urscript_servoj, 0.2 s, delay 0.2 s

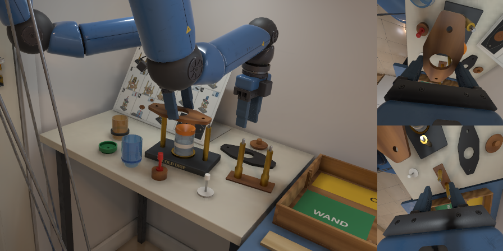R joints 2 16 85 0 -101 94, 532 -235 182, 0 0 -100, 99 -10 0, 44. L joints -30 13 86 12 -89 -50, 468 -66 176, 4 -27 -96, 99 15 0, 79. Torso joints 817. Base. Camera -289 -592 540, 76 50 -40, 58 -81 8
servoj([0.0423, 0.2732, 1.4895, 0.0001, -1.7633, 1.6320]) # right
rq_move(136) # right
servoj([-0.5266, 0.2321, 1.5004, 0.2180, -1.5564, -0.8779]) # left
rq_move(41) # left
set_torso([0.817])
set_base([0.000, 0.000, 0.0000])

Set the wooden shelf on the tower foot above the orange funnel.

servoj([0.0424, 0.2737, 1.4885, 0.0001, -1.7629, 1.6319]) # right
servoj([-0.4872, 0.3005, 1.3896, 0.2250, -1.5241, -0.9251]) # left
rq_move(67) # left
set_base([0.000, 0.000, -0.0001])
